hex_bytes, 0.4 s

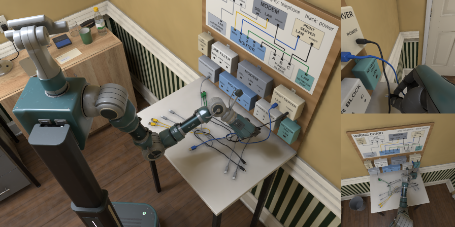R 292 1099 815, 60 74 31, 46 -1 -89, 0, tips 15 37 125, 16 57 126, 6 45 63, -10 43 56, -22 42 51. Base. Camera 1248, -6 76 65, 100 8 0

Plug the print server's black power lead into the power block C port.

8547C8A188FB7FD70BFFF800800800800800800800800800800800800800800800800800800
